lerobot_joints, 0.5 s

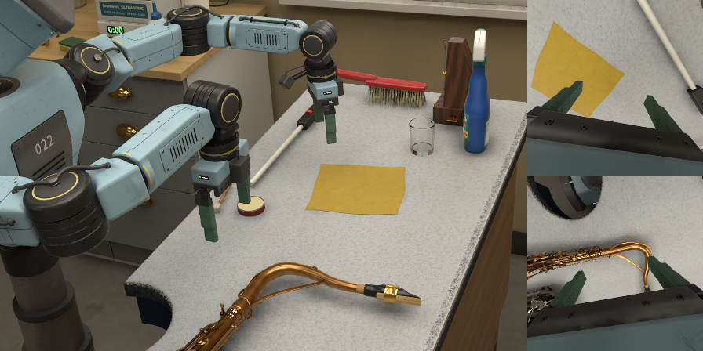R joints 95 2 -84 83 -86 96 -99, 416 66 213, 0 0 -100, 0 100 0, 110. L joints 42 84 -44 83 88 -86 32, 373 596 107, 3 -3 -100, -58 82 -4, 110. Torso joints 357. Camera 1033 -916 962, -42 76 -51, 90 43 -10
{"right_j1.pos": 94.8, "right_j2.pos": 2.1, "right_j3.pos": -84.3, "right_j4.pos": 82.8, "right_j5.pos": -85.9, "right_j6.pos": 96.4, "right_j7.pos": -98.7, "right_grip.pos": 100, "left_j1.pos": 42.1, "left_j2.pos": 83.9, "left_j3.pos": -44.2, "left_j4.pos": 82.6, "left_j5.pos": 87.7, "left_j6.pos": -86.2, "left_j7.pos": 31.9, "left_grip.pos": 100, "t1.pos": 357.3}

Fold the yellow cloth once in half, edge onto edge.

{"right_j1.pos": 95.0, "right_j2.pos": 2.0, "right_j3.pos": -84.2, "right_j4.pos": 82.8, "right_j5.pos": -85.8, "right_j6.pos": 96.6, "right_j7.pos": -98.7, "right_grip.pos": 100, "left_j1.pos": 51.4, "left_j2.pos": 80.2, "left_j3.pos": -54.9, "left_j4.pos": 79.4, "left_j5.pos": 84.5, "left_j6.pos": -85.6, "left_j7.pos": 33.3, "left_grip.pos": 100, "t1.pos": 355.9}
